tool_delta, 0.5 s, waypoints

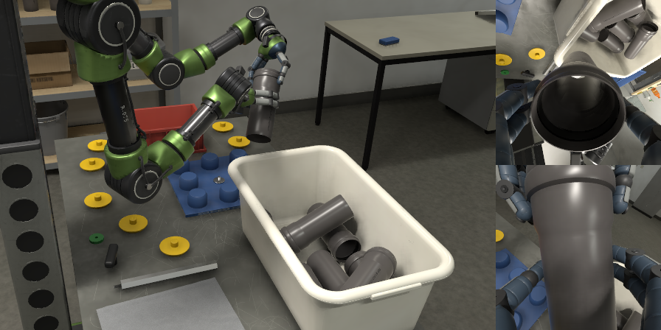R 70 661 1496, 63 43 64, 77 -39 -50, 67, tips 0 -43 145, 12 42 147, -12 42 147. L 80 617 1548, -13 67 -73, 77 -39 -50, 77, tips 0 47 145, 12 -47 147, -12 -46 147. Base. Camera 1038, 2 50 86, 100 -4 0

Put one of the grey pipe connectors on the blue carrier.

R500500487500500500508t500495500i500504501m500504501 L500500500500500500483t500470495i500525497m500524497 B500500500
